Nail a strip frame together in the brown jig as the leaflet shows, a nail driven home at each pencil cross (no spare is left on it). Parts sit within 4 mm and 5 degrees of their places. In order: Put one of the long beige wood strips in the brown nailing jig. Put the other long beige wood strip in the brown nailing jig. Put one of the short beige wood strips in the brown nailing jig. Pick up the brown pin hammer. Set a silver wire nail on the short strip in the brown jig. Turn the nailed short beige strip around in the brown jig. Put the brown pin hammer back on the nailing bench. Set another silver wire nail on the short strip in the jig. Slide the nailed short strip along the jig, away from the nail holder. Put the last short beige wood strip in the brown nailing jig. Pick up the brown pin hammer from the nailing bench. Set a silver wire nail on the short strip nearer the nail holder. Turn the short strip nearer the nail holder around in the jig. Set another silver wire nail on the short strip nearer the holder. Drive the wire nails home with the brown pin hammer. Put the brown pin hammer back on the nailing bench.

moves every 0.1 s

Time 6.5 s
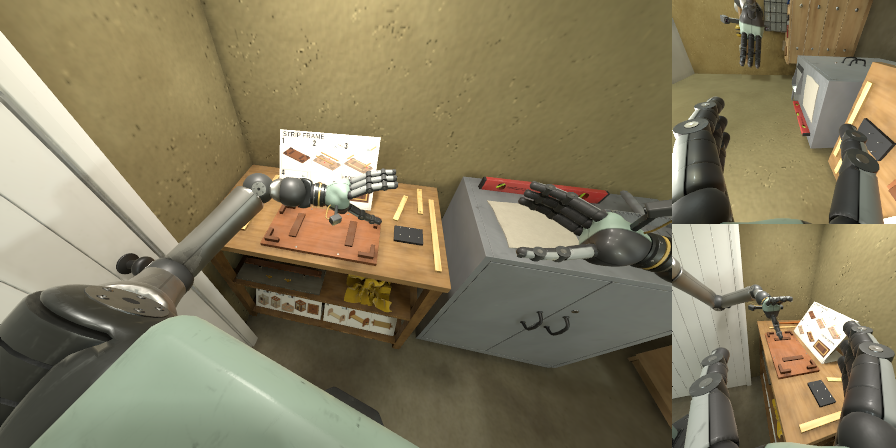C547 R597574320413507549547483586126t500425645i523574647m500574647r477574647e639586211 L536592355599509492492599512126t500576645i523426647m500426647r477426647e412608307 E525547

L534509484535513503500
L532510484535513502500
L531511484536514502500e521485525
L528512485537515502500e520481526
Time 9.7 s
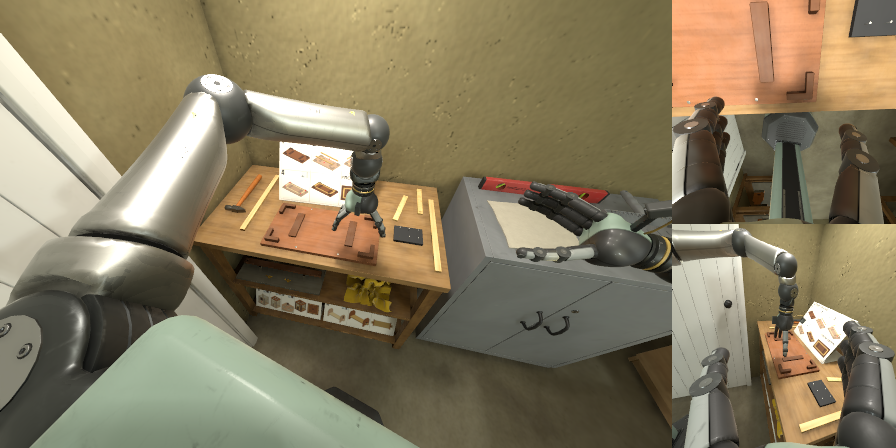C547 R597574320413507549547483586126t500425645i523574647m500574647r477574647e639586211 L523628366500600499595500468126t500576645i523426647m500426647r477426647e457533341 E525547

hold
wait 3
L498499499
L497499498
hold
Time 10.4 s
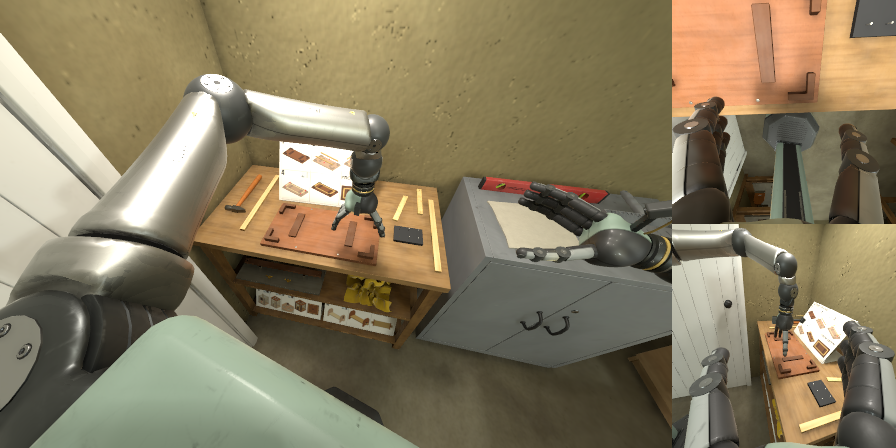C547 R597574320413507549547483586126t500425645i523574647m500574647r477574647e639586211 L523627366500600500595500468126t500576645i523426647m500426647r477426647e457532341 E525547

hold
hold
B502501502
B507502508
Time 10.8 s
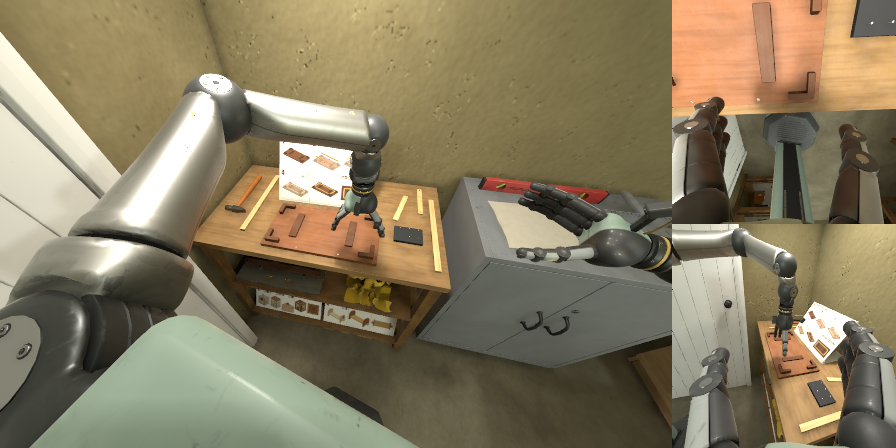C547 R597574320413507549547483586126t500425645i523574647m500574647r477574647e639586211 L522627366500600500595500468126t500576645i523426647m500426647r477426647e456532341 E525547

B516505517
B525509527
B533512535
B540514542
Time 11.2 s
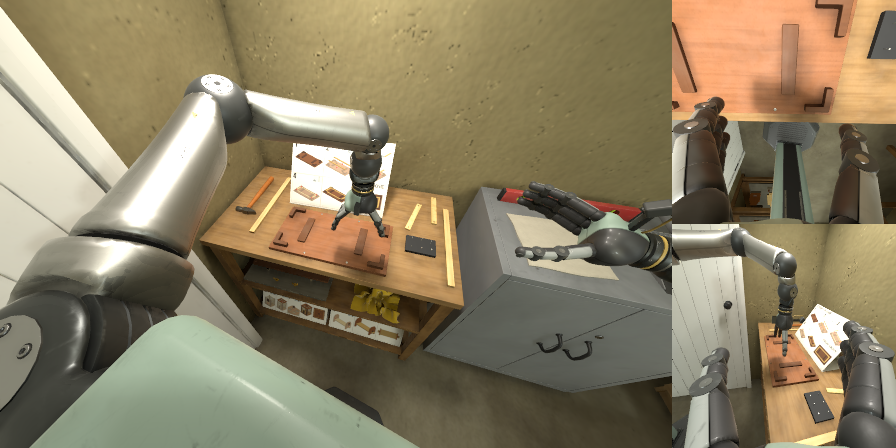C547 R597574321413507549547483586126t500425645i523574647m500574647r477574647e638586213 L522628367500600500595500468126t500576645i523426647m500426647r477426647e457533342 E525547

B545517547
B548518551
B550519554
B550519555
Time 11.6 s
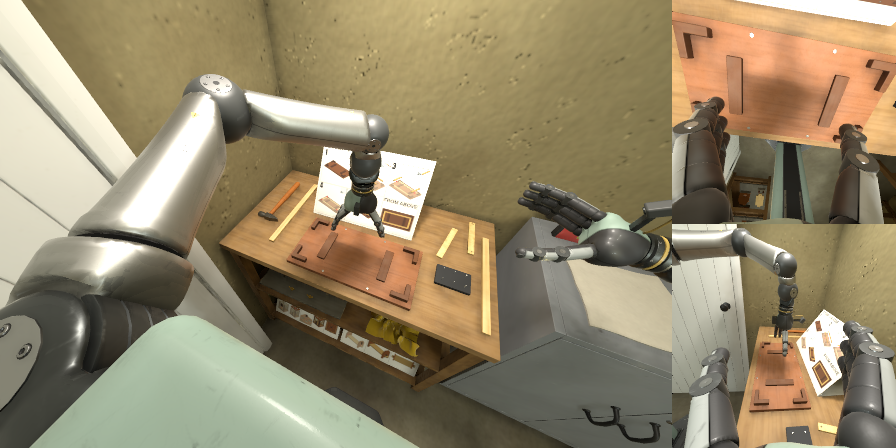C547 R597574320413507549547483586126t500425645i523574647m500574647r477574647e638586211 L522628366500600500595500468126t500576645i523426647m500426647r477426647e456532341 E525547

B549519553
B545517549
B540515543
B535513537
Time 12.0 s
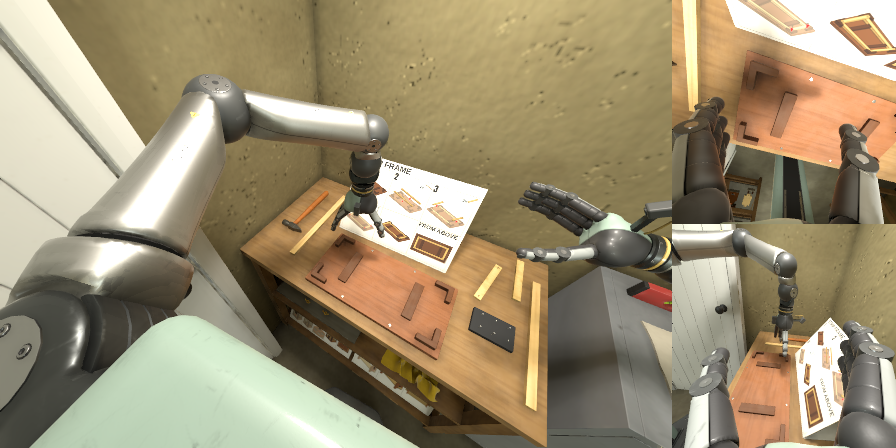C548 R597574319413507549547483587126t500425645i523574647m500574647r477574647e638586210 L522628365500600500595500468126t500576645i523426647m500426647r477426647e456532339 E525547

L499497497 B527510529
B519506521
B509502510
hold
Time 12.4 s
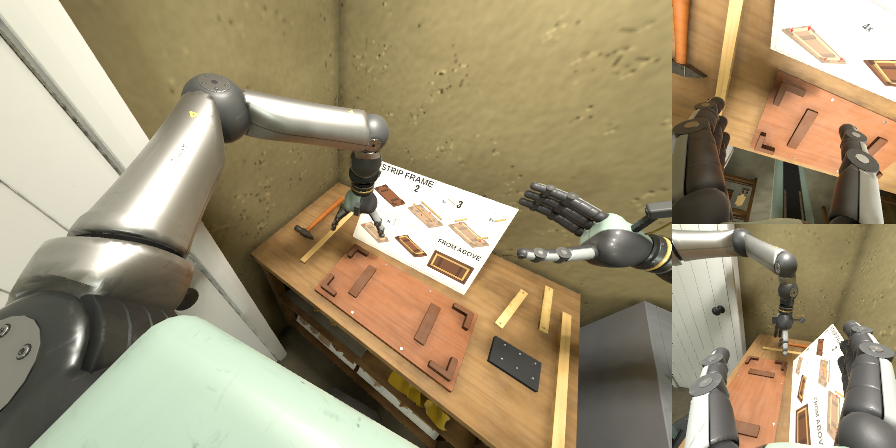C548 R597574319413507549547483587126t500425645i523574647m500574647r477574647e639586209 L522628365500600499595500468126t500576645i523426647m500426647r477426647e456532339 E525547

hold
hold
hold
hold
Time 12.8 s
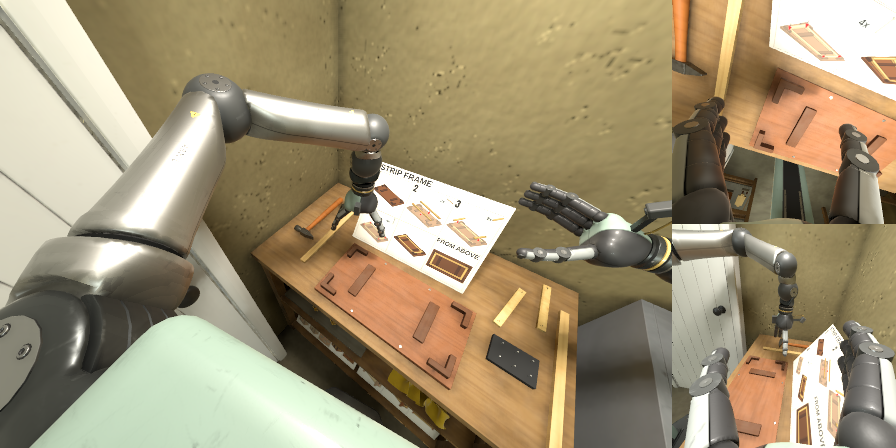C547 R597574320413507549547483586126t500425645i523574647m500574647r477574647e639586212 L523627366500600500595500468126t500576645i523426647m500426647r477426647e457532341 E525547

hold
hold
hold
hold
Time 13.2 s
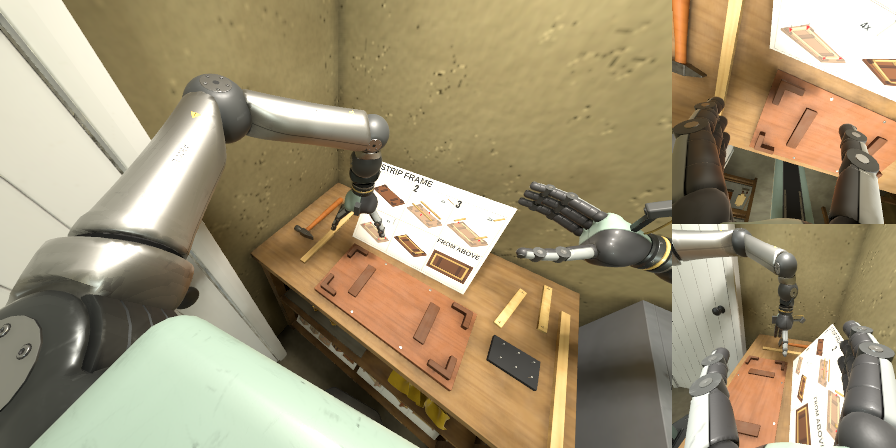C547 R597574320413507549547483586126t500425645i523574647m500574647r477574647e639586211 L522627365500600500595500468126t500576645i523426647m500426647r477426647e457532341 E525547

hold
E490502
E466508
E439514
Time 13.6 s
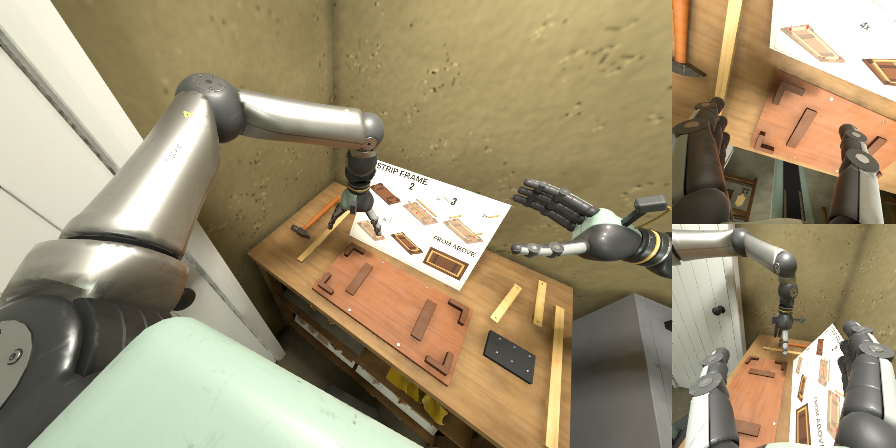C548 R593574324411507545544483588126t500425645i523574647m500574647r477574647e639586217 L517627366500600500596500472126t500576645i523426647m500426647r477426647e452532339 E523548

E423517
E430515
E455510
hold
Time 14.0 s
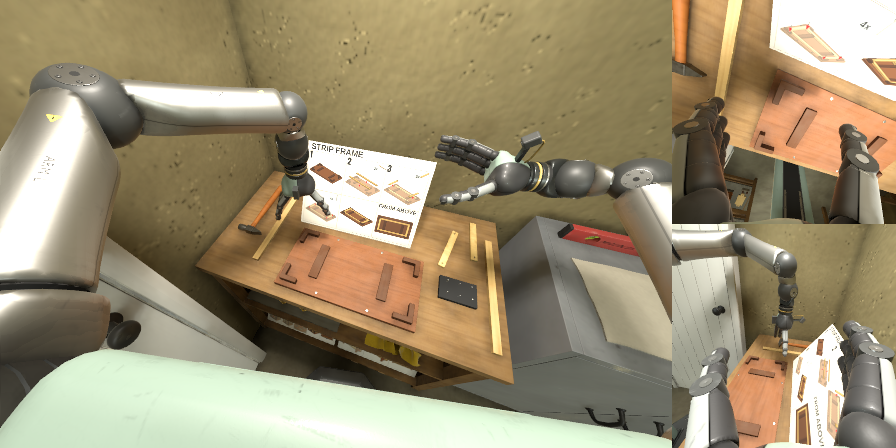C552 R562573346402507518516483597126t500425645i523574647m500574647r477574647e637584257 L476626365500600500600500501126t500576645i523426647m500426647r477426647e422531320 E506551

hold
hold
hold
hold
hold
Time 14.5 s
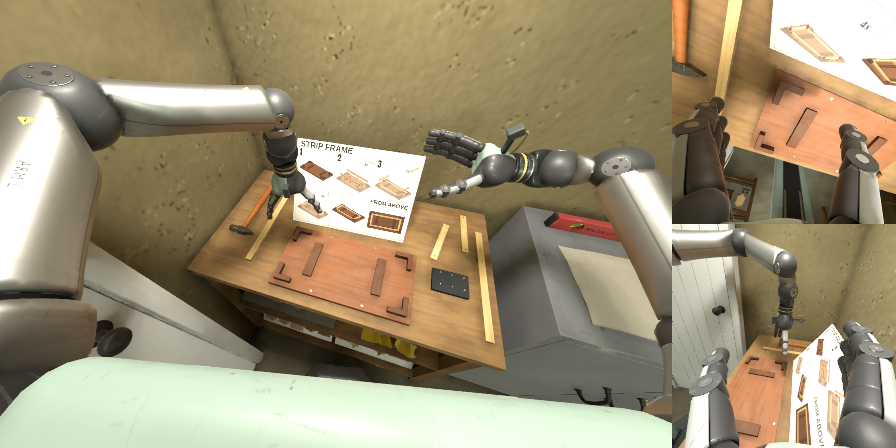C552 R558572348401507515514483598126t500425645i523574647m500574647r477574647e636584260 L473625364500600500600500503126t500576645i523426647m500426647r477426647e420530318 E505552

L495493492499501502500t500497500i500503500m500503500r500503500e504491499
L488490487498502505500t500494500i500506500m500506500r500506500e504483497
L475497493497505508500t500491500i500509500m500509500r500509500e509488500
L462510504495507509500t500490500i500510500m500510500r500510500
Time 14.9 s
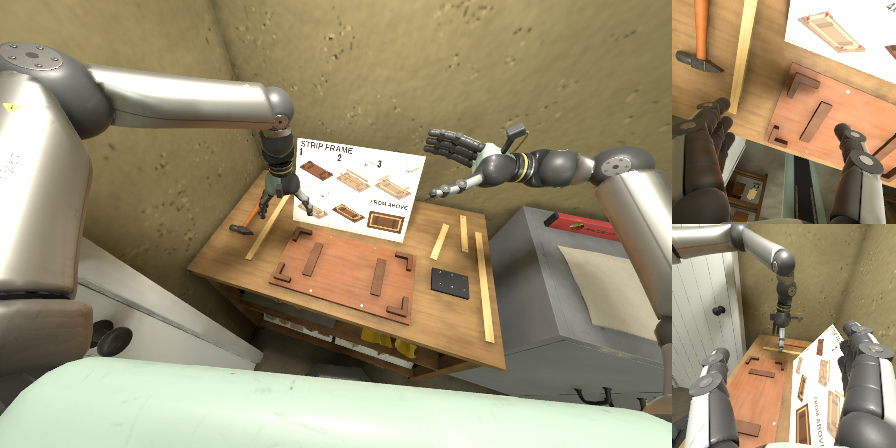C552 R558572348401507515514483598126t500425645i523574647m500574647r477574647e636584261 L465624362491600496600509498118t500569645i523434647m500434647r477434647e420526317 E505552

L457521516496508505500t500490500i500510500m500510500r500510500
L460528524499509500500t500492500i500511500m500511500r500511500
L464531528502510495500t500493500i500511500m500511500r500511500
L469531530503510493500t500494500i500511500m500511500r500511500
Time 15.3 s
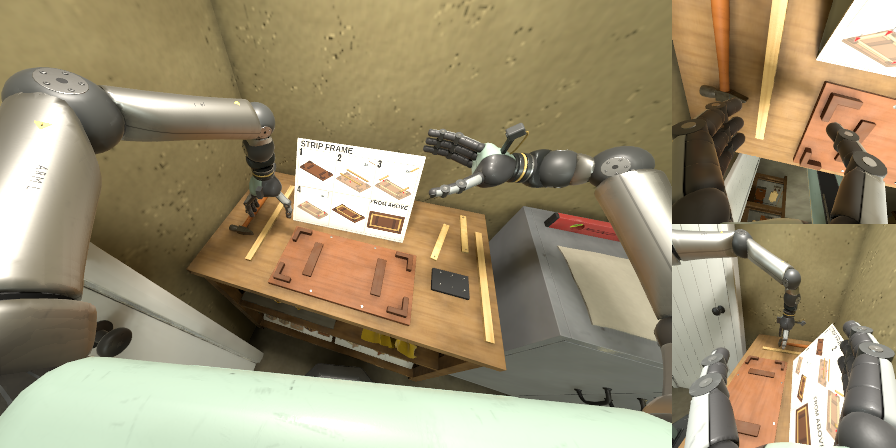C552 R558573348401507515514483598126t500425645i523574647m500574647r477574647e636584260 L449636372492600496598507484095t500559646i523447647m500447647r477447647e419532317 E505552

L477531532503509493500t500494500i500511500m500511500r500511500
L485530533503509494500t500493500i500511500m500511500r500511500
L493525529503507496500t500492499i500511500m500511500r500511500
L498517521502504498500t500491499i500512500m500512500r500512500
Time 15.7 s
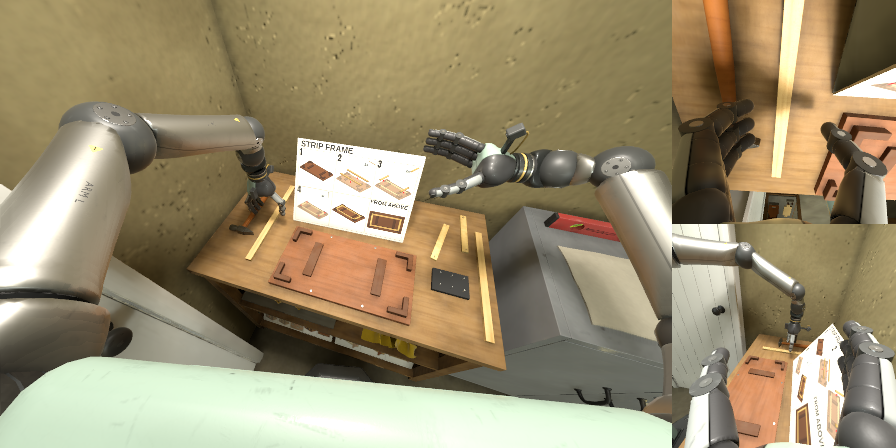C552 R558573348401507515514483598126t500425645i523574647m500574647r477574647e636584260 L444648386499600499596500473076t500552645i523459647m500459647r477459647e423542320 E505552

L501508510502502499500t500490500i500512500m500512500r500512500
Lt500490500i500512500m500512500r500512500
Lt500490500i500512500m500512500r500512500
Lt500490500i500506500m500506500r500506500
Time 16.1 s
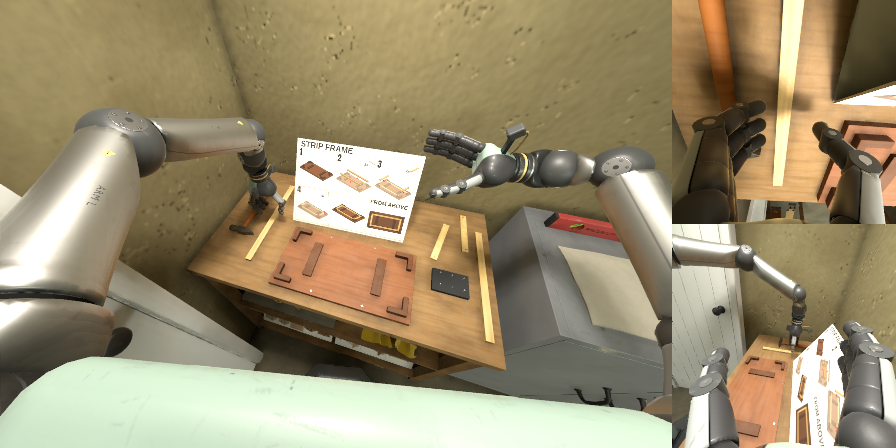C552 R558572348401507515514483598126t500425645i523574647m500574647r477574647e636584260 L444650388500600501596500472051t500542645i523473647m500473647r477473647e425545321 E505552

Lt500490500i500505500m500505500r500505500
Lt500489500
Lt500488500
Lt500496499i500503499m500503499r500503499
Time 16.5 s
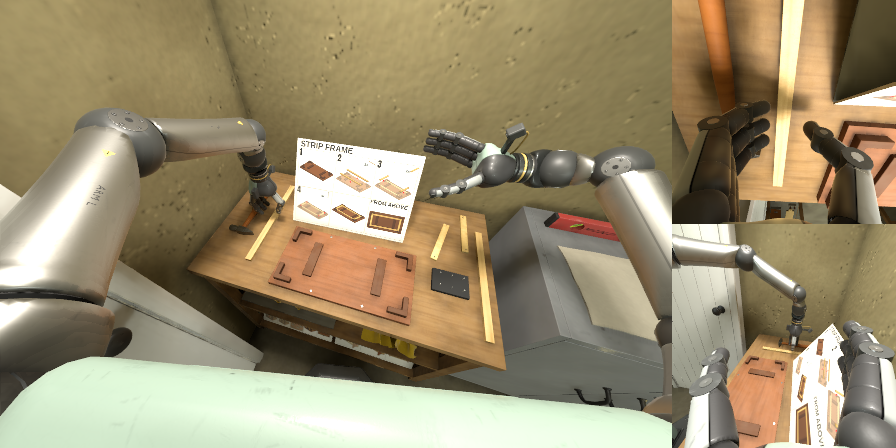C552 R558573348401507515514483598126t500425645i523574647m500574647r477574647e636584260 L444650388500600501596500472037t500530645i523476647m500476647r477476647e425545321 E505552

Lt500499500i500501500m500501500r500501500
Lt500498500
Lt500497500i500501500m500501500r500501500
Lt500490498i500504499m500504499r500504499
L499503498t500498500i500499500m500499500r500499500
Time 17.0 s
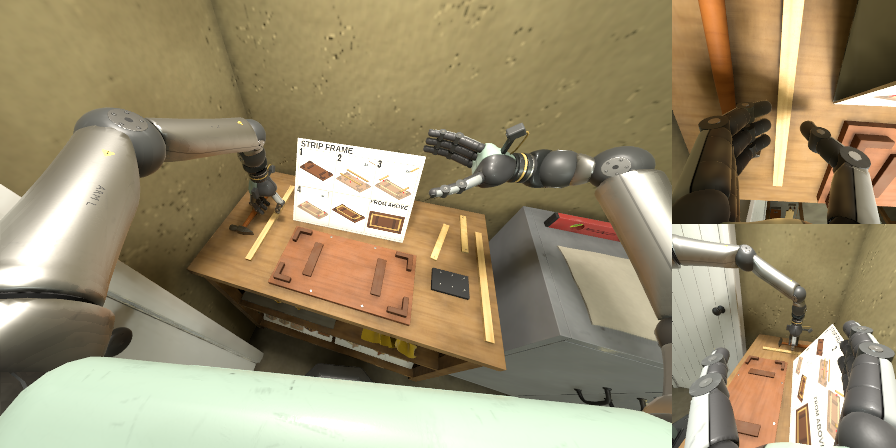C552 R558572348401507515514483598126t500425645i523574647m500574647r477574647e636584260 L444650388500600501596500472032t500527645i523478647m500478647r477478647e425544321 E505552

L499512498t500498500i500499500m500499500r500499500
L499520497
L499522497i500499500m500499500r500499500
L499520498500501500500
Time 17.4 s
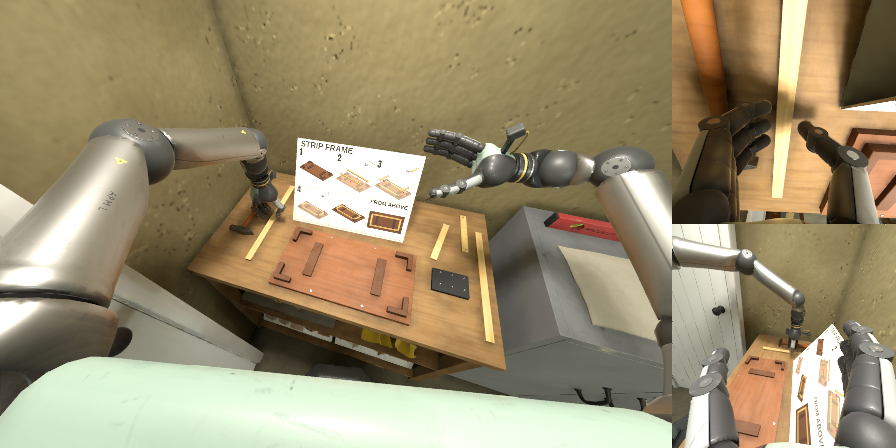C552 R558572348401507515514483598126t500425645i523574647m500574647r477574647e636584260 L444657387500600500596500472031t500525645i523477646m500477646r477477646e426549321 E505552

L500516498
L500511498
hold
L499503498
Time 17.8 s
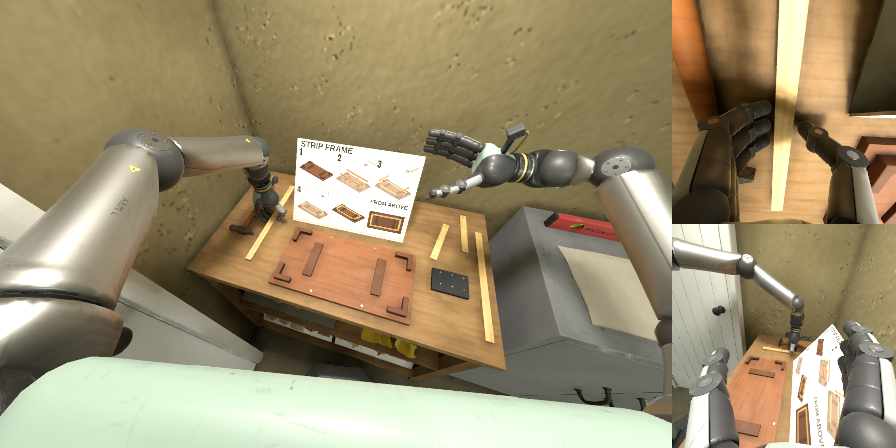C552 R558572348401507515514483598126t500425645i523574647m500574647r477574647e636584261 L444662387500600501596500471031t500525645i523477646m500477646r477477646e428553322 E505552

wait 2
Lt500498500i500502500m500502500r500502500
Lt500496500i500504500m500504500r500505500
hold
Lt500495500i500504500m500504500r500505500
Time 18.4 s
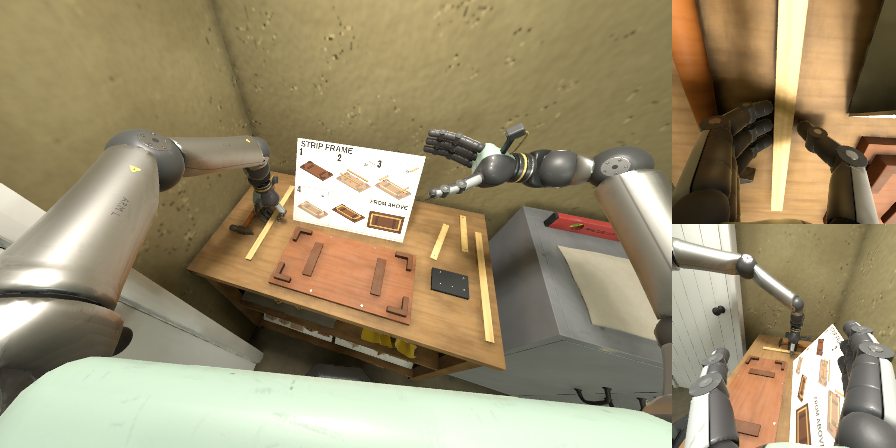C552 R558573348401507515514483598126t500425645i523574647m500574647r477574647e636584261 L444661388500600501596500471027t500524645i523479646m500479646r477480646e428553322 E505552

Li500504500m500504500r500505500
Lt500495500i500504500m500504500
Lt500495500i500504500m500504500r500505500
Lt500495500i500504500m500504500r500505500
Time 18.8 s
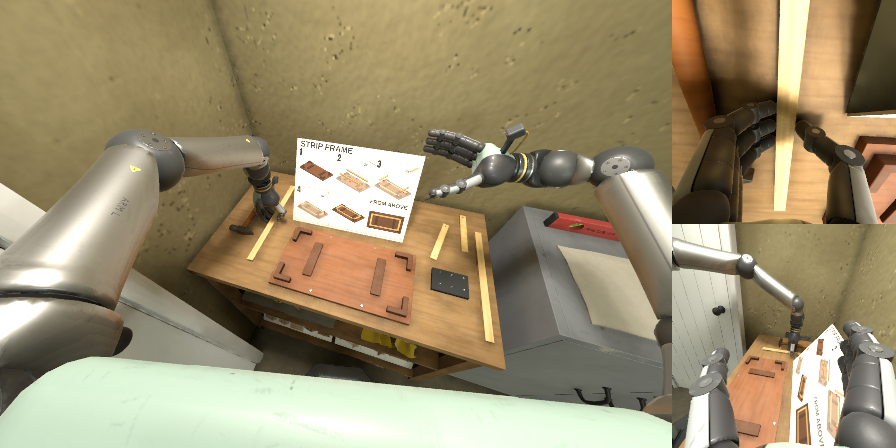C552 R558572348401507515514483598126t500425645i523574647m500574647r477574647e636584261 L444661387500600500596500471021t500522645i523483646m500483646r477484647e427553322 E505552

Lt500499500i500504500m500504500r500505500
Li500499500m500499500r500501500
Lt500493498i500501499m500501499r500502499
Lt500487495i500504498m500504498r500504498
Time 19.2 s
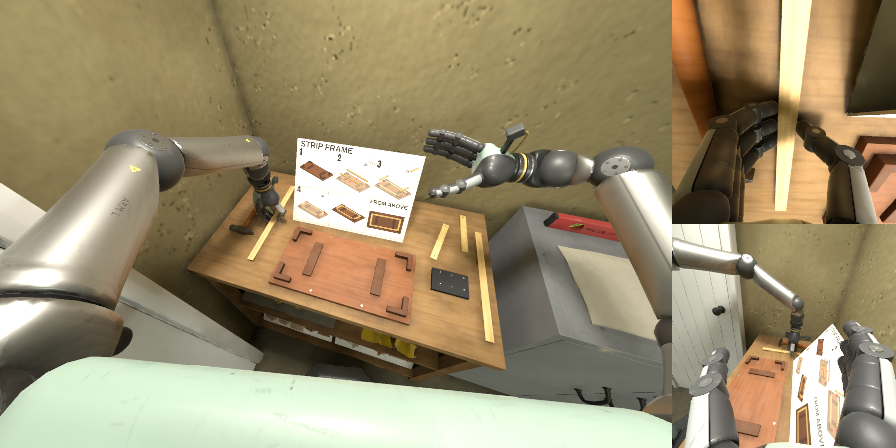C552 R558573348401507515514483598126t500425645i523574647m500574647r477574647e636584261 L444661388501600500596500471021t500523645i523484646m500485646r477486647e428553322 E505552

Lt500482493i500507497m500507497r500507497
Lt500484494i500507498
Lm500507498
hold
hold
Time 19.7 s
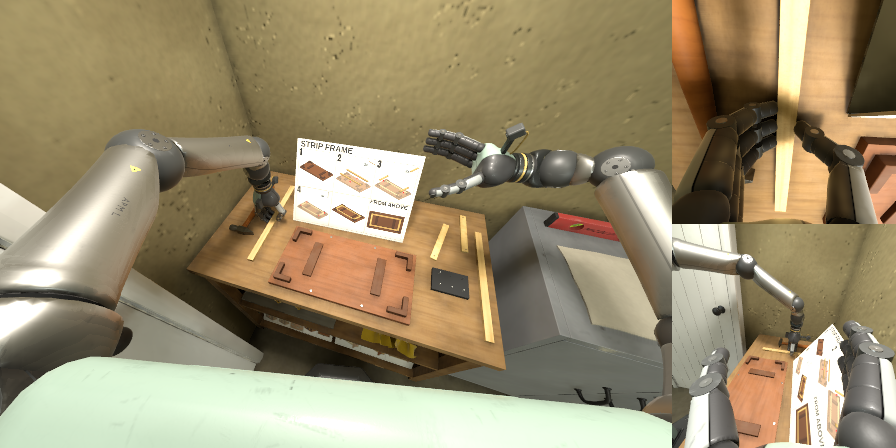C552 R558572348401507515514483598126t500425645i523574647m500574647r477574647e636584261 L444662388500600500596500471018t500520644i523485646m500485646r477486646e428553322 E505552

L498491498500499500500
L498479497499497500500
L501470494500492500500
L505470487500486501500
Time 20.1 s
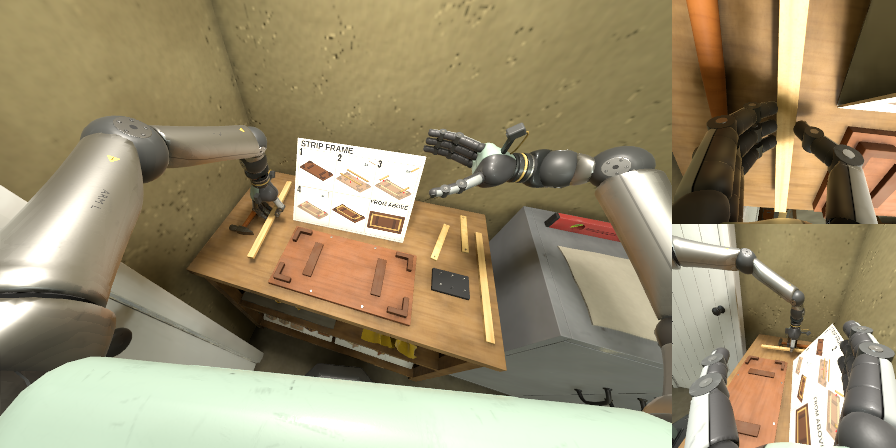C552 R558572348401507515514483598126t500425645i523574647m500574647r477574647e636584260 L445653385500600500598500479017t500520644i523484646m500485646r477486646e424547321 E505552

L509474483500483502500
L513478480499481502500
L516481478499481502500
L518484478499482502500
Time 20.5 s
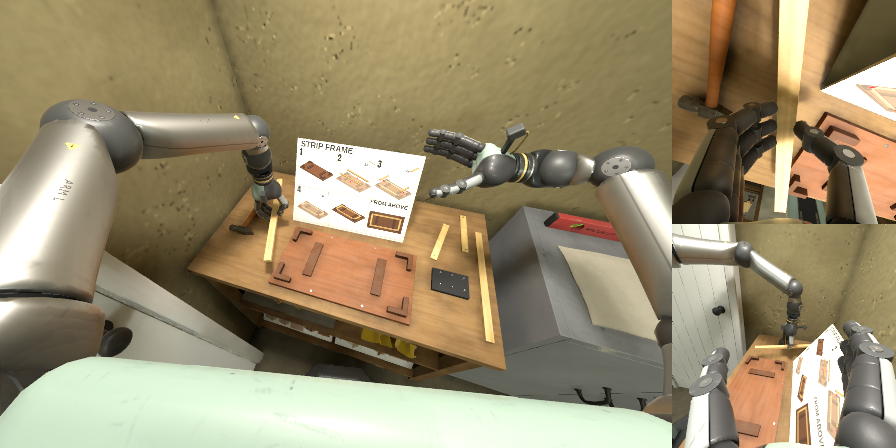C552 R558572348401507515514483598126t500425645i523574647m500574647r477574647e636584260 L451644377497600499600503507017t500520644i523484646m500485646r477486646e419541319 E505552

L521486476499481503500
L522488474499481503500
L524489472500481503500
L525490472500481503500
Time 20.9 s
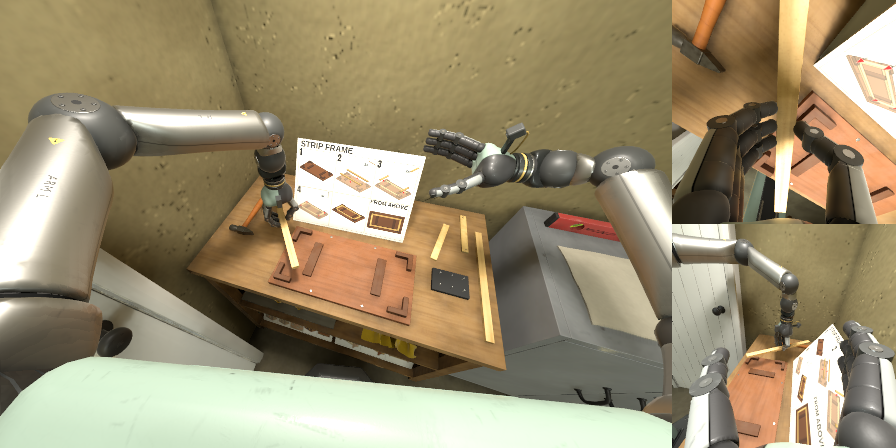C552 R558572348401507515514483598126t500425645i523574647m500574647r477574647e636584260 L461639366493600498593507535017t500520644i523484646m500485646r477486646e418539318 E505552

L526492471500481502500e509493502
L528494469500481502500e515488503
L530495467500481502500e515489503
L531496466501481502500e516490503
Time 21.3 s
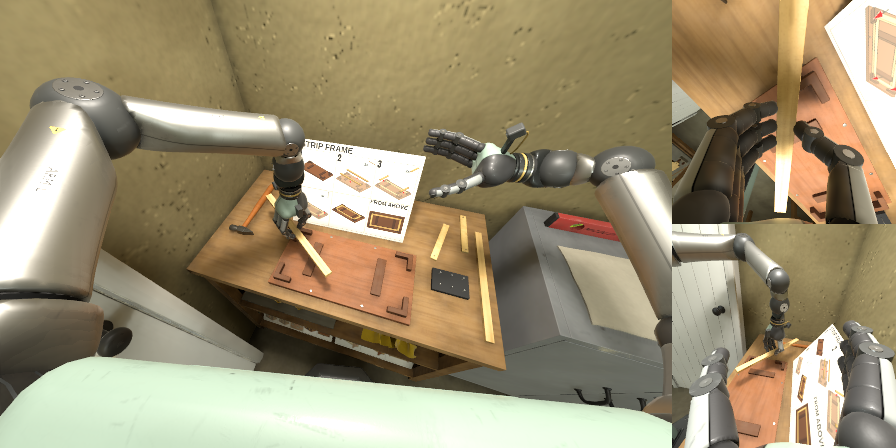C552 R558572348401507515514483598126t500425645i523574647m500574647r477574647e636584260 L473637353491600496580509560017t500520644i523484646m500485646r477486646e422535319 E505552

L533497464501481501500e520493504
L534499462501481500500e518499504
L536502460502481499500e518503504
L537504459502481499500t500487495i500508497m500508497e523500504
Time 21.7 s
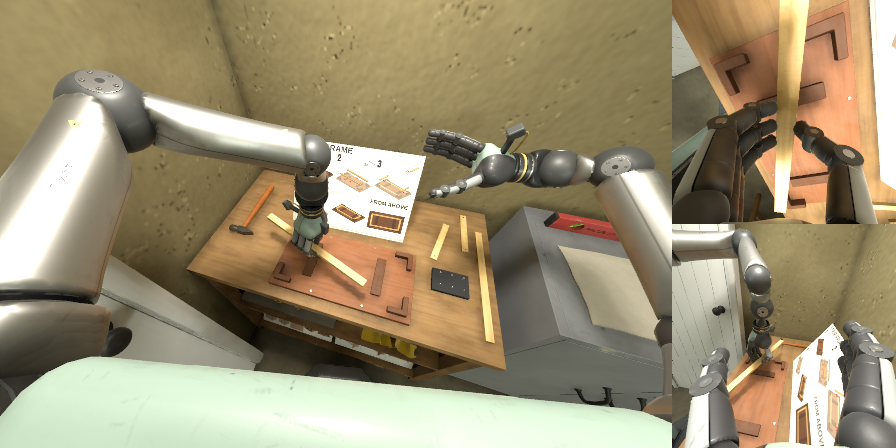C552 R558572348401507515514483598126t500425645i523574647m500574647r477574647e636584260 L489637337492600497560507580017t500520644i523484646m500485646r477486646e430533321 E505552

L536506459502482498500e525502504
L536510458502483497500
L532516460502484496500
L527521464502484496500
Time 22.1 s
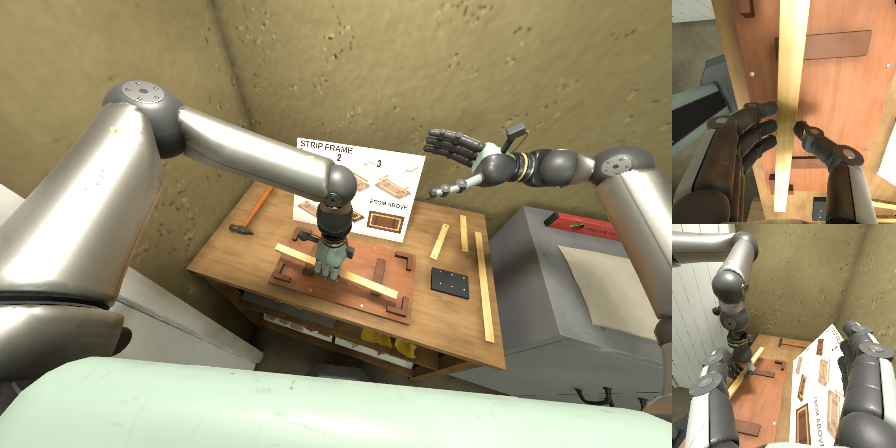C552 R558572348401507515514483598126t500425645i523574647m500574647r477574647e635584261 L504643320497600499539502592017t500520644i523485646m500485646r477486646e439537323 E505552

L517523474502487496500
L506521486501492497500
L499512494
L498504498500499500500
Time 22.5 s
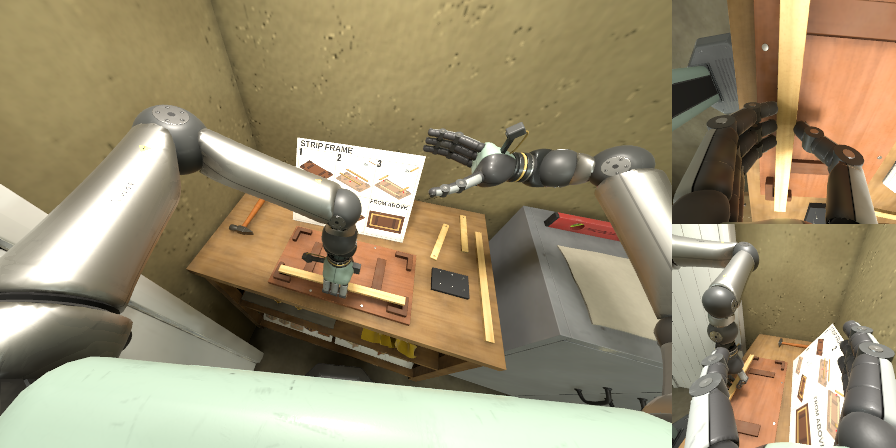C552 R558572348401507515514483598126t500425645i523574647m500574647r477574647e635584261 L507651315500600500529500596017t500520644i523485646m500485646r477486646e442545324 E505552

L499499499
hold
hold
L499499500500501498500
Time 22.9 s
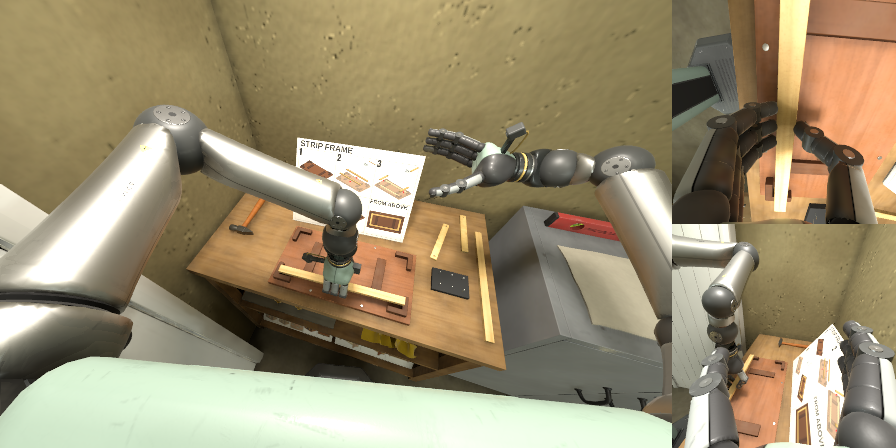C552 R558572348401507515514483598126t500425645i523574647m500574647r477574647e635584261 L507651315500600500529500596017t500520644i523485646m500485646r477486646e443545324 E505552

L498500501499502497500
L498502501499502498500
L498503501499502498500
L499504500
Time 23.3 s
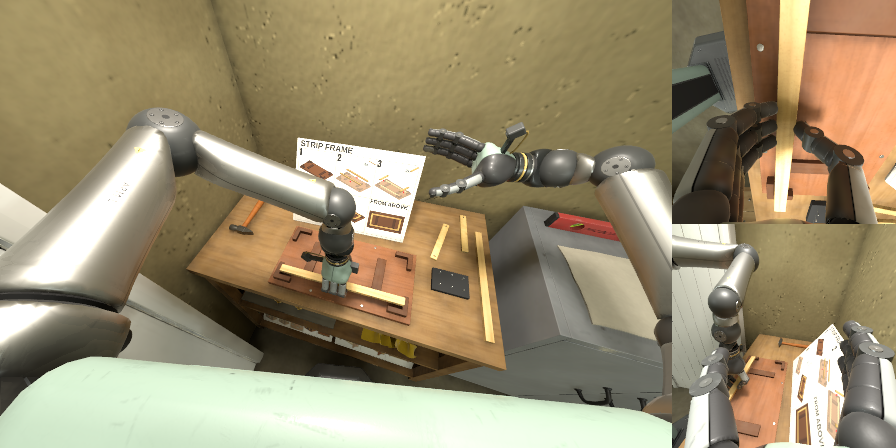C552 R558572348401507515514483598126t500425645i523574647m500574647r477574647e636584261 L507652315503600498532500595017t500520644i523485646m500485646r477486646e440546324 E505552

L499505499
L499507499
L499507499
L499508499
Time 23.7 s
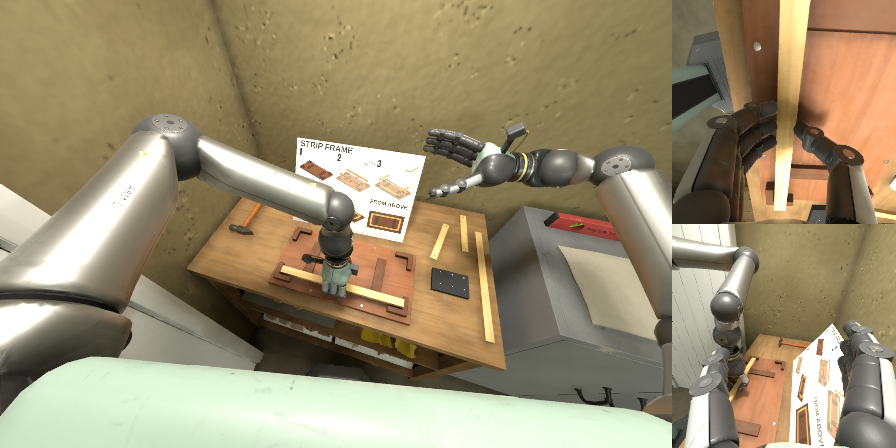C552 R558572348401507515514483598126t500425645i523574647m500574647r477574647e635584261 L507655315504600498532500595017t500520644i523485646m500485646r477486646e440548324 E505552

L499510499
L498512498
L498515498
L499512499
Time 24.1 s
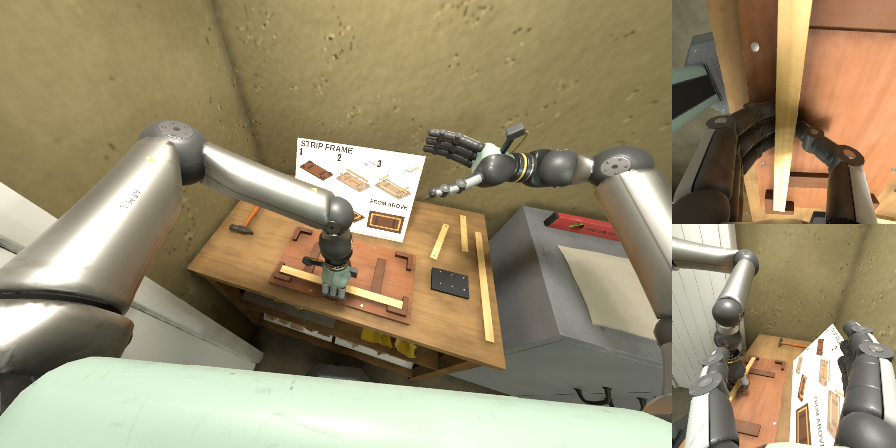C552 R558572348401507515514483598126t500425645i523574647m500574647r477574647e636584261 L507658316503600499532500595017t500519644i523485645m500485646r477485646e440550324 E505552

Lt500486496i500506499m500507498
hold
hold
L499506499
L498506500500500498500
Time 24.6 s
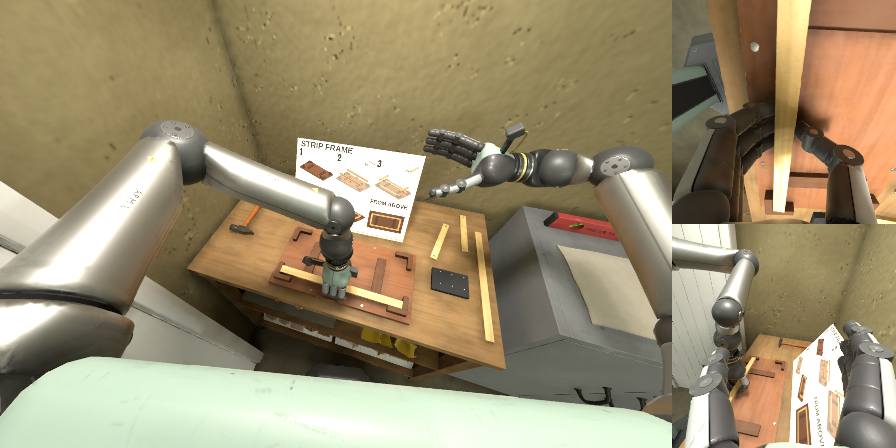C552 R558572348401507515514483598126t500425645i523574647m500574647r477574647e636584261 L507658316503600499532500595017t500519644i523485645m500485646r477485646e441550324 E505552

hold
L497506500499500498500
hold
L496506501499500498500
